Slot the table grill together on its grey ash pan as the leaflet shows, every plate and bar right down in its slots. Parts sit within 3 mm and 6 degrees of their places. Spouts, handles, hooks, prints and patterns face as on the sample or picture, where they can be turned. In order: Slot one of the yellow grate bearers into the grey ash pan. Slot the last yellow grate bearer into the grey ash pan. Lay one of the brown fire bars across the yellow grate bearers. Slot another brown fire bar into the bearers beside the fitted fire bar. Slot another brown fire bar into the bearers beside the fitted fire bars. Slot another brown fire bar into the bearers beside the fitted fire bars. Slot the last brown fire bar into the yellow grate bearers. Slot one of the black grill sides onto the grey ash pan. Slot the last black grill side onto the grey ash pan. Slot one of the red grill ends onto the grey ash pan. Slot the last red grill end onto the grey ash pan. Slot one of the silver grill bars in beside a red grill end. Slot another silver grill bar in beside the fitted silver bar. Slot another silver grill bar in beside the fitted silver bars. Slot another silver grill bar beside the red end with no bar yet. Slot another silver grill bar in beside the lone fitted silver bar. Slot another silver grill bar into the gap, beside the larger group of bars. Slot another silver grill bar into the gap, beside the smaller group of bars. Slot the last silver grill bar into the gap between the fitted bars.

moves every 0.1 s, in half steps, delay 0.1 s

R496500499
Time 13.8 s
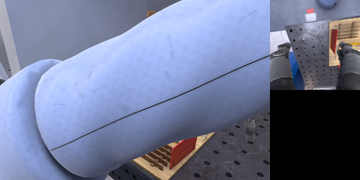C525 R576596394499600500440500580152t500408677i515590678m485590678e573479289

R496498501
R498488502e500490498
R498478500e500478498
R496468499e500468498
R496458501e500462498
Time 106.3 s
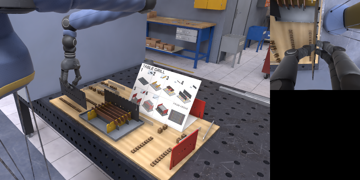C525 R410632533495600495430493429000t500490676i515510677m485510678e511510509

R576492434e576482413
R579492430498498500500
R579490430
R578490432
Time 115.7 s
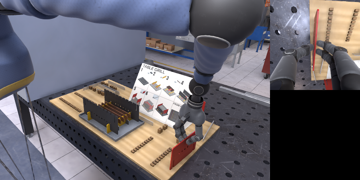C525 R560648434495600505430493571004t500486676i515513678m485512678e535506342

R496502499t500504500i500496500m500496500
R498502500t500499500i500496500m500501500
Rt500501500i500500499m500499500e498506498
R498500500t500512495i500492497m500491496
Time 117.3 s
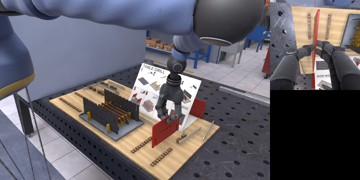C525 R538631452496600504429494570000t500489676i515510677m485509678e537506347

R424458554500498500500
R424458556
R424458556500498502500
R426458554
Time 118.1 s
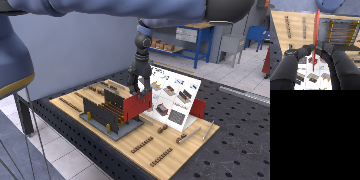C525 R505614477496600504427494568000t500489676i515510677m485509678e548502376

R440468545e511480567
R452482534500498500500e507488556
R466500521e504492535
R480512511
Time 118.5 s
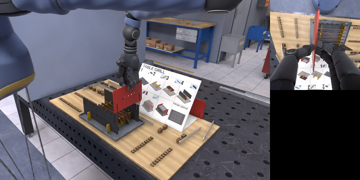C525 R493609486496600504426494567000t500489676i515510677m485509678e551498394

R491512503
R496508499
R496502499
R496500499
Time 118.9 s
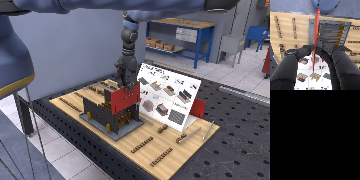C525 R492612487495600504426494567000t500489676i515510677m485509678e552498398

hold
hold
hold
hold
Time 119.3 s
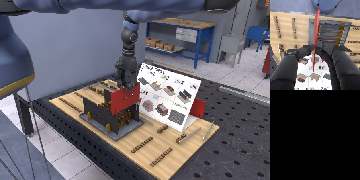C525 R492612487495600504426494567000t500489676i515510677m485509678e552498398

hold
R496496497
hold
hold
hold
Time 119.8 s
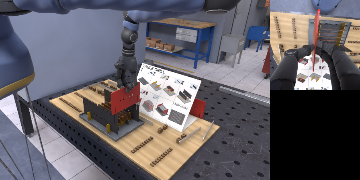C525 R492612487495600504426494567000t500489676i515510677m485509678e552498398

R496502497502498500500
R496508497502498502500
R497512495
R498516498
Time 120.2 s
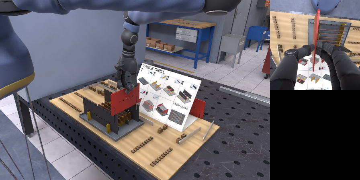C525 R492614487494600505426492567000t500489676i515510677m485509678e552499397

R498522500
R498530500
R496540499
R496550497
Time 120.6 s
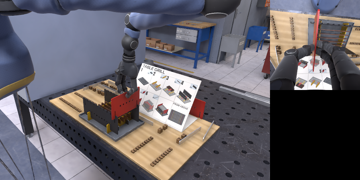C525 R492621487494600505426492567000t500489676i515510677m485509678e552501398

R498554498
R498554498e499512506
R496544497e499508504
R498528500e501506496
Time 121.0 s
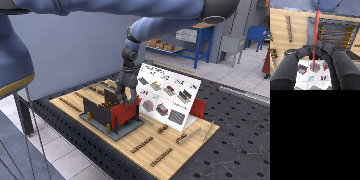C525 R492634487494600504426493567000t500489676i515509677m485509678e552505402

R496514497e499504494
R498504498e500500490
R498498500e500498490
Re499496492
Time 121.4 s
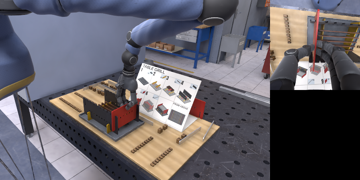C525 R492637487494600505426492567000t500489676i515509677m485509678e552506403

hold
hold
R498502498t500522488i500483491m500482491
Rt500508497i500494498m500494498
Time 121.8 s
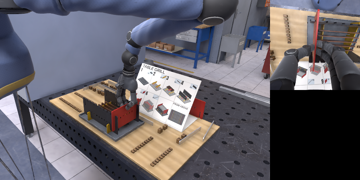C525 R492638487494600505426492567000t500489676i515510677m485509678e552506403

Rt500499500i500501500m500501500
R496500499t500498500i500502500m500502500
Rt500497500i500503500m500503500
R498496500t500496500i500504500m500504500
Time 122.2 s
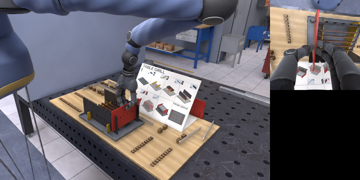C525 R492637487494600505426492567002t500487676i515512678m485511678e552506403

R498478498t500495500i500504500m500505500
R498458500500498500500
R509444506500494500500t500498500
R526440515500486500500
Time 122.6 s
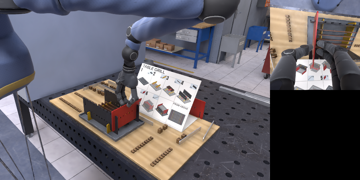C525 R492631487494600505425492566011t500482676i515516678m485516678e552504401

R554450529500476500500
R574464541498466500500
R585468549500460500500
R587468549500460500500e501478508
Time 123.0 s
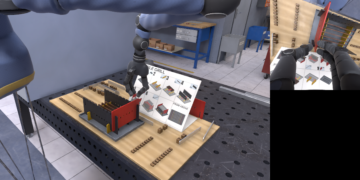C525 R506620494492600503413492548012t500482677i515516678m485516678e552501398

R585466549500460500500e504476515
R583466547500460500500e503482521
R583468547500460500500e504484527
R585466547500460500500e502482535
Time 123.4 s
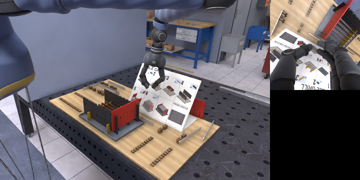C525 R526613505490599501402489519012t500482677i515516678m485516678e552497402

R585468549500460500500e500480547
R585468549500460500500e500480551
R583468549500460500500e496464562
R583468547500462500500e492456570
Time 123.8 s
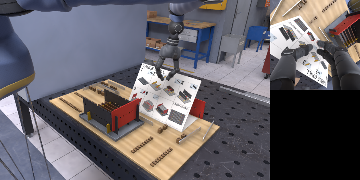C525 R546606516487599498402487488012t500482677i515516678m485516678e552493412

R585472547500460500500e491466576
R587480547500458498500e488472583
R589494550500458498500
R589504550498460500500
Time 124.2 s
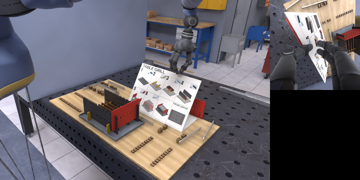C525 R566601526487599494410485458012t500482676i515516678m485516678e550485428

R583518547498462498500
R576536543501462496500
R565556535501468496500
R550574527501474496500
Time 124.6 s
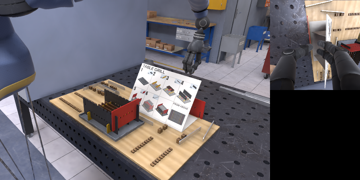C525 R585606537488599490426484434012t500482677i515516678m485516678e545485450

R528590513501484496500
R506596499501494496500
R487592482
R476584474
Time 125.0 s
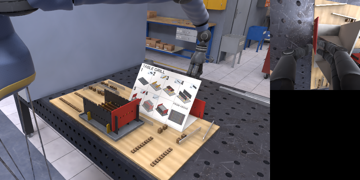C525 R590625539489599488433484427012t500482677i515516678m485516678e541496464

R478564476
R484540485
R491522492
R494514497
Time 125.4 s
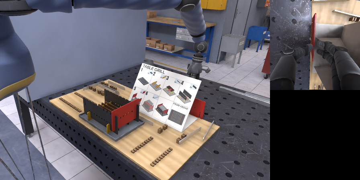C525 R587638535490599489433485427012t500482677i515516678m485516678e543503460

hold
R496502497
R496500497
hold
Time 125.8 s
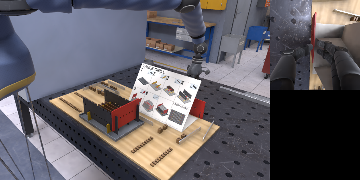C525 R587639535490599489433485427012t500482677i515516678m485516678e543504460

hold
R496516499500498500500
R496534497
R498538498
R500532498
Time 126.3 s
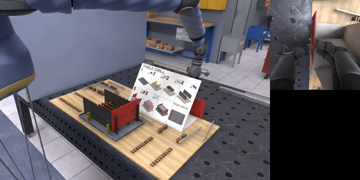C525 R587643535490599489433485427012t500482677i515516678m485516678e542506461

R496522497
R496510497
R496502497
hold
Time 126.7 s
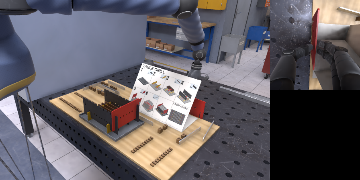C525 R587648535490599489433485427012t500482677i515516678m485516678e542509462

hold
hold
R496502499t500505500i500496500m500495500
hold
Rt500505500i500496500m500495500
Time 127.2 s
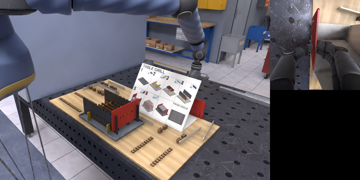C525 R587648535490599489433485427011t500483677i515516678m485516678e542510463

R496500497t500505500i500496500m500494500
R496502497t500505500i500496500m500494500
Rt500499500i500495500m500499500
Rt500510495i500492497m500491496
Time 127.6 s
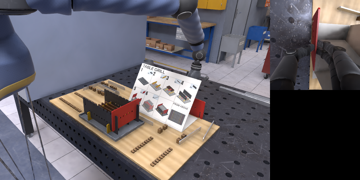C525 R587649535490599489433485427001t500488677i515512678m485511679e542510463

Rt500522488i500484492m500482491
R498498498t500531482i500478488m500476487
R498494500
R502480502
